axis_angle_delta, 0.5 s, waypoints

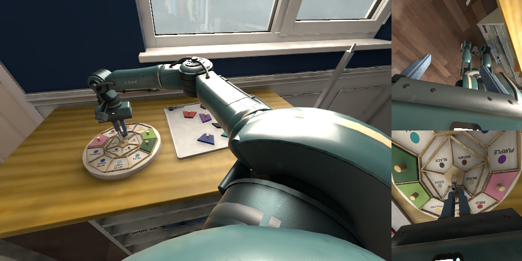R 588 -246 53, 0 1 -100, 56 83 1, 10. L 275 312 423, 0 0 -100, 0 -100 0, 110. Base. Head -52 40. Camera 80 -67 444, 47 -60 -64, -79 -61 0

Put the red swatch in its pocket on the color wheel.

right position: 0.0 0.0 0.2; rotation: -0.48 -0.81 0.33 0.6; gripper: 2.5
left position: 0.1 0.0 0.0; rotation: 0.50 0.86 0.09 0.1
base: 0.0 0.0 0.0
